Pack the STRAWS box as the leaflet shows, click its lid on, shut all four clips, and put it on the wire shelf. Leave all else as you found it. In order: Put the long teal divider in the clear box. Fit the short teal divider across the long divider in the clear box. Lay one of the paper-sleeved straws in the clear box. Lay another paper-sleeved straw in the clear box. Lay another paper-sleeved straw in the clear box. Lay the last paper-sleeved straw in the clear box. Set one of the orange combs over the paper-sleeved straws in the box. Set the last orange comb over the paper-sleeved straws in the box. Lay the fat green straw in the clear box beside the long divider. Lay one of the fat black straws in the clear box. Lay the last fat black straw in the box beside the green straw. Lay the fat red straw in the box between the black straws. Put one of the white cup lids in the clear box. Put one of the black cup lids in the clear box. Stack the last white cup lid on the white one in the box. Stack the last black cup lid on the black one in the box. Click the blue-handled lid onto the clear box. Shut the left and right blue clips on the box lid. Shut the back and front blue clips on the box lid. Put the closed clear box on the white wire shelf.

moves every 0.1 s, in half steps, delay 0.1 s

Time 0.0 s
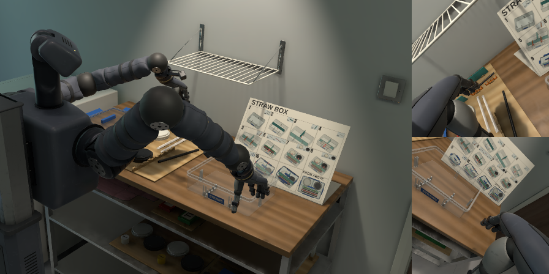C525 R539690541500600500559500581096t515488623i521606624m504606625r487607622l472604602e480593478 L480667665500600500441500419096t515512623i521394624m504394625r487393622l472396602e392648663

hold
B500500497
B500500489
B500500477
R500500498 B500500466
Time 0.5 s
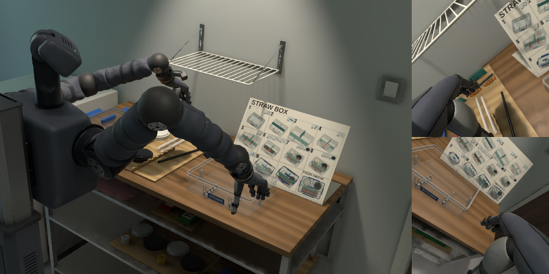C525 R539690534500600500562500578096t515488623i521606624m504606625r487607622l472604602e478593475 L485667661500600500438500422096t515512623i521394624m504394625r487393622l472396602e396648663

R500500496 L502500496 B500500456
R500500496 B500500447
B500500439
L500498498 B500500432
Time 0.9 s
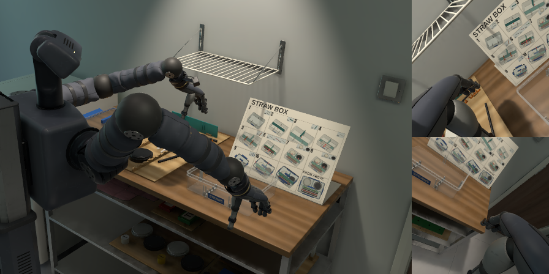C525 R535690508500600500575500567096t515488623i521606624m504606625r487607622l472604602e466593461 L504667642500600500425500433096t515512623i521394624m504394625r487393622l472396602e415648660

R498500498 B500500427
B500500424
L500500498 B500500422
B500500422
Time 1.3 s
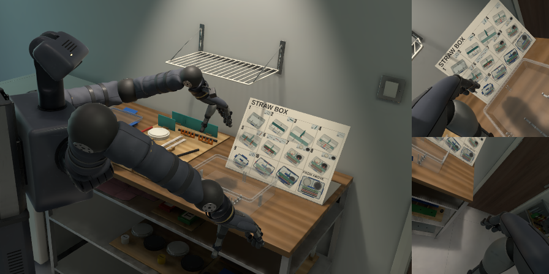C525 R524690478500600500587500550096t515488623i521606624m504606625r487607622l472604602e445593445 L521667616500600500413500450096t515512623i521394624m504394625r487393622l472396602e441648650

B500500424
B500500427
B500500431
B500500438
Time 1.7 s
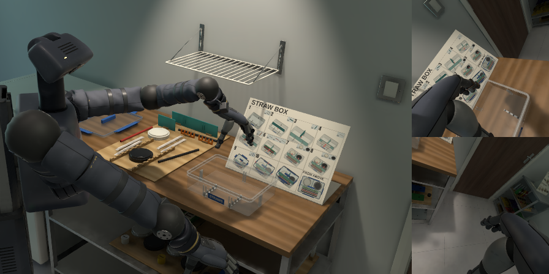C525 R506690449500600500596500529096t515488623i521606624m504606625r487607622l472604602e421593434 L534667584500600500404500471096t515512623i521394624m504394625r487393622l472396602e463648635

B500500446
L500500504 B500500455
R502498502 B500500465
L500500504 B500500475
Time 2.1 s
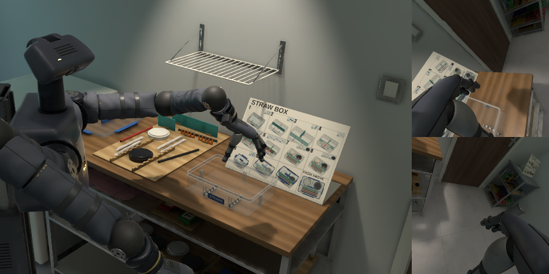C525 R491690433500600500599500515096t515488623i521606624m504606625r487607622l472604602e405593431 L538667563500600500401500484096t515512623i521394624m504394625r487393622l472396602e475648624

R502500504 B500500486
R502500504 L500500504 B504500496
B515500501
B530500501
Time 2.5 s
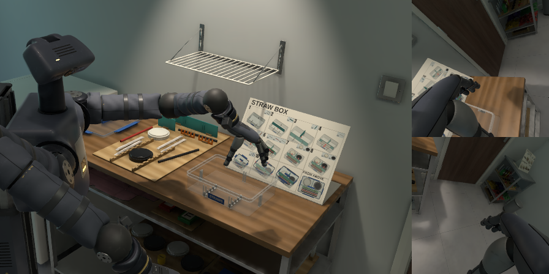C525 R492689432501600500599499513096t515488623i521606624m504606625r487607622l472604602e405593431 L541666560501600500401501487096t515512623i521394624m504394625r487393622l472396602e479648622

B540500500
B540500500
B530500500
B514500501
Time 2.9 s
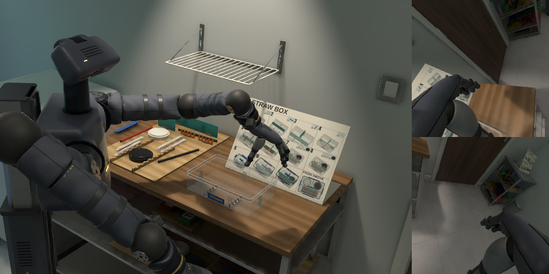C525 R509690434499600500599501513096t515488623i521606624m504606625r487607622l472604602e421593433 L559668562499600500401499487096t515512623i521394624m504394625r487393622l472396602e495648624

B502500509
B499500524
R498498502 L496496504 B499500541
R510502505 B500500554
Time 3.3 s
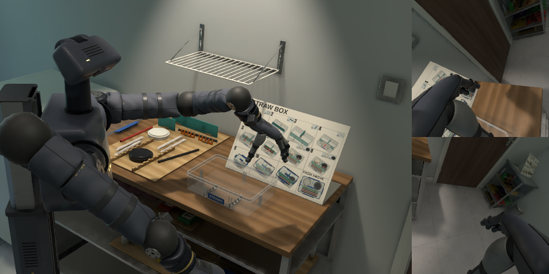C525 R514689440500600500598500520096t515488623i521606624m504606625r487607622l472604602e429593434 L555666571500600500402500480096t515512623i521394624m504394625r487393622l472396602e490648630

R507502507 L507506507 B500500563
R500498504 L498500504 B500500567
B500500566
B500500560
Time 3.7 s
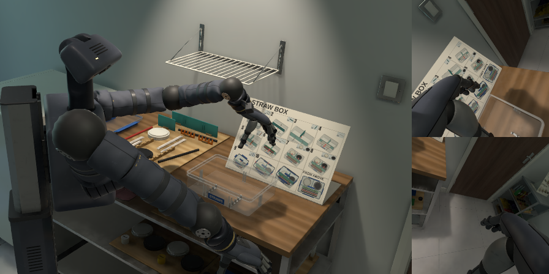C525 R534690465500600500592500538096t515488623i521606624m504606625r487607622l472604602e451593441 L548667602500600500408500461096t515512623i521394624m504394625r487393622l472396602e472649646

B500500550
B500500536
L500498496 B500500519
R496500496
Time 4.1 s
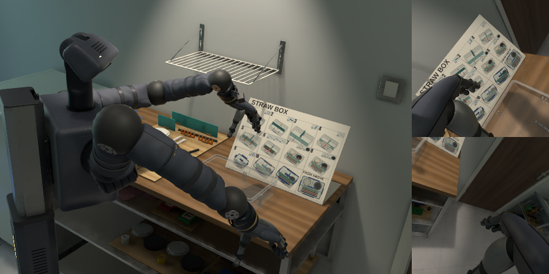C525 R543690480500600500587500549096t515488623i521606624m504606625r487607622l472604602e463593447 L541667618500600500413500451096t515512623i521394624m504394625r487393622l472396602e460649653

R497500494 L501498494
hold
hold
hold
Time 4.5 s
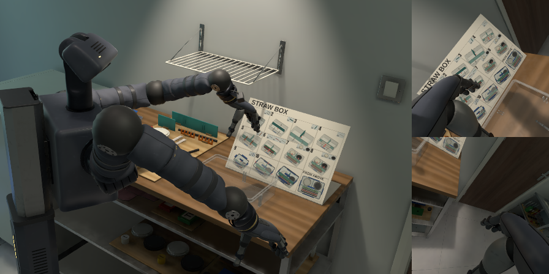C525 R542690479500600500587500549096t515488623i521606624m504606625r487607622l472604602e462593447 L541667617500600500413500451096t515512623i521394624m504394625r487393622l472396602e461648652

hold
hold
hold
R500510500e500510500 L500510500e500510500
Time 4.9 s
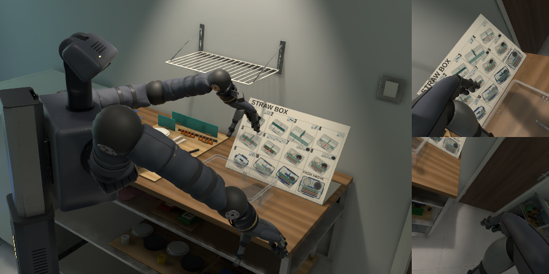C525 R542690479500600500587500549096t515488623i521606624m504606625r487607622l472604602e462593447 L541667617500600500413500451096t515512623i521394624m504394625r487393622l472396602e461648652

R500526500e500526500 L500526500e500526500
R500538500e500538500 L500538500e500538500
R500538500e498540500 L500538500e500538500
R500528500e498530500 L500528500e500530500
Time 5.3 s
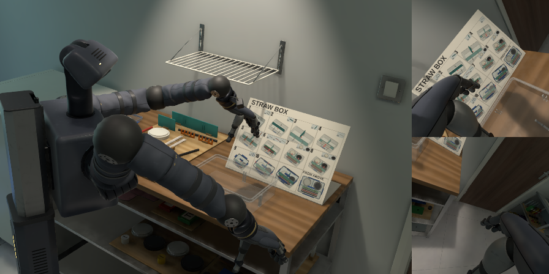C525 R542698479500600500587500549096t515488623i521606624m504606625r487607622l472604602e463600447 L541675617500600500413500451096t515512623i521394624m504394625r487393622l472396602e461656652

hold
hold
hold
hold
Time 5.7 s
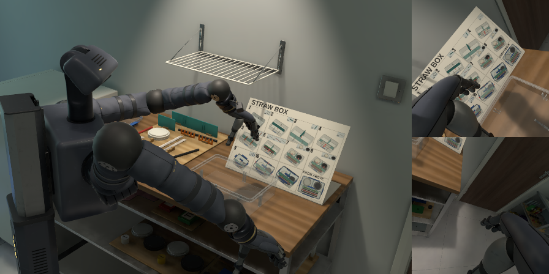C525 R542698479500600500587500549096t515488623i521606624m504606625r487607622l472604602e462601447 L541675617500600500413500451096t515512623i521394624m504394625r487393622l472396602e461657652

hold
hold
Lr500502501
Li501500500m501500500r500525500l501510505
Li502500500m502500500r501555484l504540505
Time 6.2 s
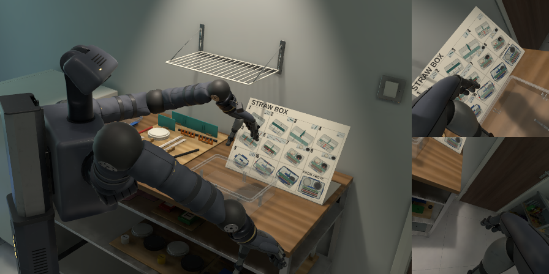C525 R542698479500600500587500549096t515488623i521606624m504606625r487607622l472604602e462602447 L541675617500600500413500451096t515512623i522394624m504394625r487408623l472401605e461657652

Lr502561458l507563484
Li502500500r502540445l506553458
Lr501514460l502526457
Ll501504471
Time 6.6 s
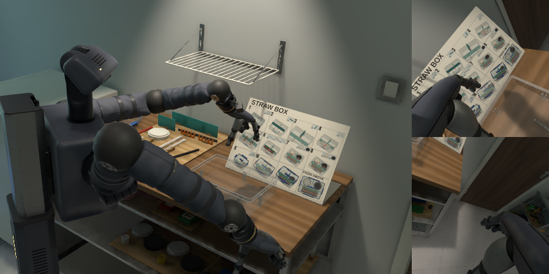C525 R542698479500600500587500549096t515488623i521606624m504606625r487607622l472604602e462602447 L541675617500600500413500451096t515512623i524395624m506394625r489460570l478462571e461657652

Lr501500496l500499489
hold
Rr500498500 Ll501500498
Ri501500500m501500500r500475500l501490505
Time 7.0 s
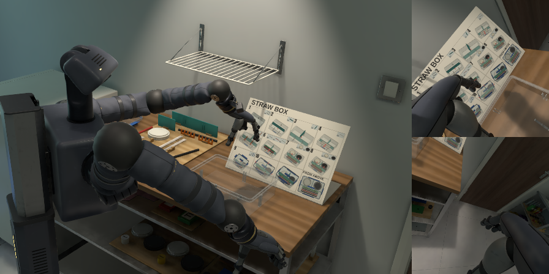C525 R542698479500600500587500549096t515488623i521606624m504606625r487606622l472604602e462602447 L541675617500600500413500451096t515512623i524395624m506394625r490460566l478461560e461657652

Ri502500500m502500500r501445484l504460505
Rr502440459l507437484
Ri502500500r503460446l506447458
Rr501486460l503474456
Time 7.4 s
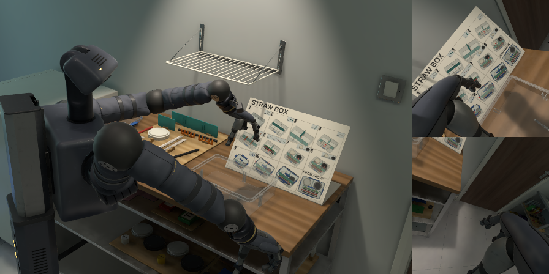C525 R542698479500600500587500549096t515488623i523605624m506606625r489542585l478542589e462602447 L541675617500600500413500451096t515512623i524395624m506394625r491460566l479461560e461657652

Rr501498482l501496471
hold
hold
R502500502r500500499l500500498
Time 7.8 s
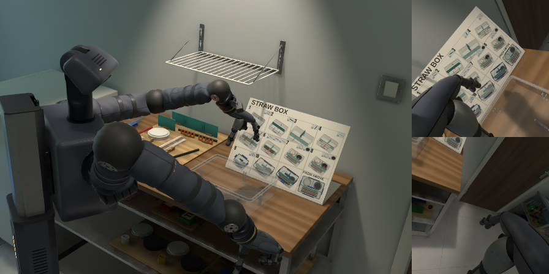C525 R542698479500600500587500549096t515488623i524605624m506606625r490540567l479538561e462602447 L541675617500600500413500451096t515512623i524395624m506394625r491460566l479461560e461657652

R506500503500498498500
R510498505503496494500l500501499
R515498508505496490500
R523498511505494488500e507518487
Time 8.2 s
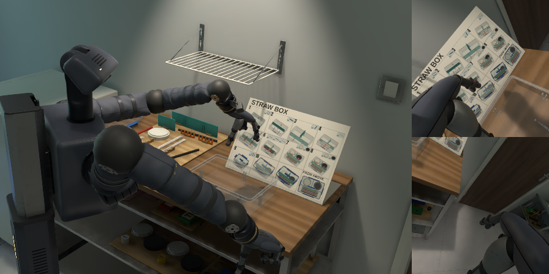C525 R545698481505600502586495551096t515488623i524605624m506606625r490540566l479539560e463604445 L541675617500600500413500451096t515512623i524395624m506394625r491460566l479461560e461657652

R529498513505494487500e511520487
R535498514506494485500e512528481
R540496516506492481500e513534477
R542494517507492477500e515538475
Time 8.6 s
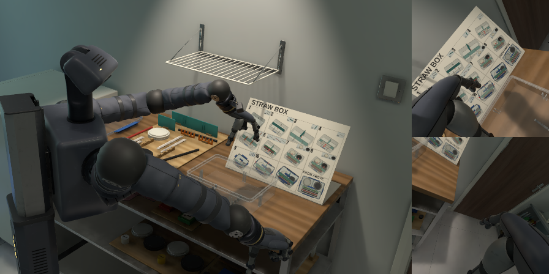C525 R554697484518598507581481555096t515488623i524605624m506606625r490540566l479539560e466610441 L541675617500600500413500451096t515512623i524395624m506394625r491460566l479461560e461657652

R548494517507494475500e517544474
R552494518505494474500e521550474
R556494518505496472500e523556476
R560492519503498470500
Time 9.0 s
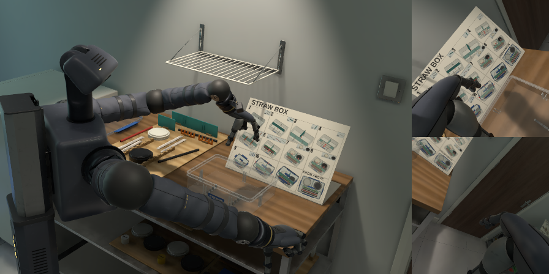C525 R565696488534593512575466557096t515488623i524605624m506606625r490540566l479539560e470620436 L541675617500600500413500451096t515512623i524395624m506394625r491460566l479461560e461657652

R563494517501500470500
R564494519499500472500e532570483
R564496519499502474500
R566502519495506475500e541576494
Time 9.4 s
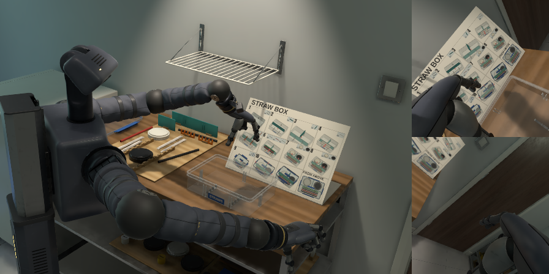C525 R580694491552584511566451557096t515488623i524605624m506606625r490540566l479539560e477634432 L541675617500600500413500451096t515512623i524395624m506394625r491460566l479461560e461657652

R564506523492508477500e544578501
R561510527490508481500e546578507
R559514532488508485500e551578516
R554518538485506488500e552576524
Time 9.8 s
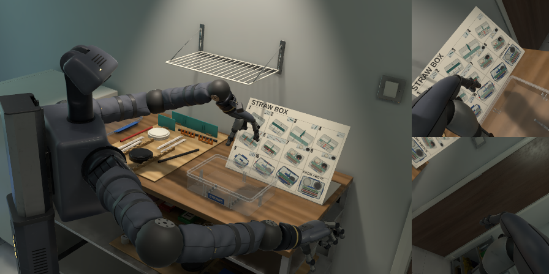C525 R594697497564577502562446557096t515488623i524605624m506606625r490540566l479539560e487651434 L541675617500600500413500451096t515512623i524395624m506394625r491460566l479461560e461657652

R549522546483504494500e553574532
R544526555480502500500e556570540
R535528568477498504500
R526528579475492505500
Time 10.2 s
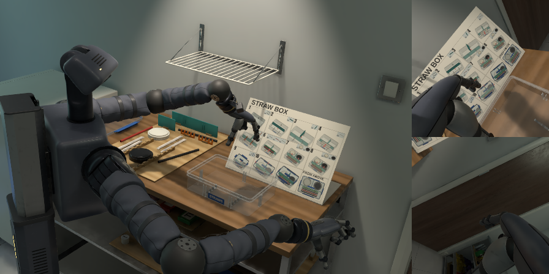C525 R604702508564576490563455563096t515488623i524605624m506606625r490540566l479539560e500666442 L541675617500600500413500451096t515512623i524395624m506394625r491460566l479461560e461657652

R516530590475486509500
R507526601475480511500e553552570
R498522610472474513500e552546578
R488520615470466515500e550534582
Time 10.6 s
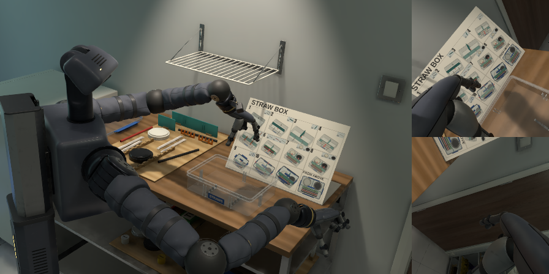C525 R606709530559579484556474579096t515488623i524605624m506606625r490540566l479539560e512677458 L541675617500600500413500451096t515512623i524395624m506394625r491460566l479461560e461657652

R479510620472460513500e545524583
R469506621472456513500e539520585
R461502617474452513500e537510586
R454500610478448518500e529504582
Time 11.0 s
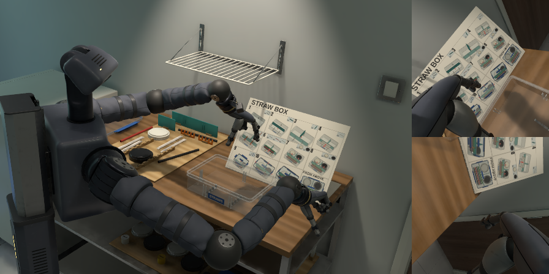C525 R600711556555582486528497596096t515488623i524605624m506606625r490540566l479539560e521681476 L541675617500600500413500451096t515512623i524395624m506394625r491460566l479461560e461657652

R447500601484444520500e526500579
R439494596488442521500e522494577
R434486593492438519500
R430478589498438518500
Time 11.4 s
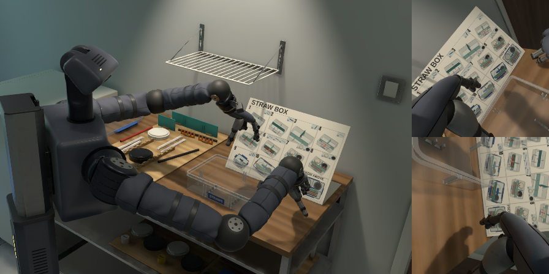C525 R585709581543590502477508597096t515488623i524605624m506606625r490540566l479539560e526680494 L541675617500600500413500451096t515512623i524395624m506394625r491460566l479461560e461657652

R436478568504444521500
R454484533511462529500e506488537
R478492498514482536500e503490510
R494494477516496538500e500494496
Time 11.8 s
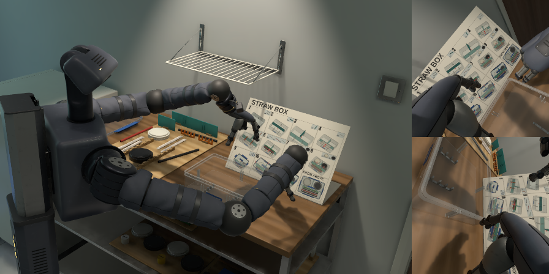C525 R575706587520596519455492589096t515488623i524605624m506606625r490540566l479539560e528678502 L541676617500600500413500451096t515512623i524395624m506394625r491460566l479461560e461657652

R501492470518502538500i500501500e501498492
R503488472518504534500e499500490
R503486476517504530500e499498490
R504484478517504526500e501496492
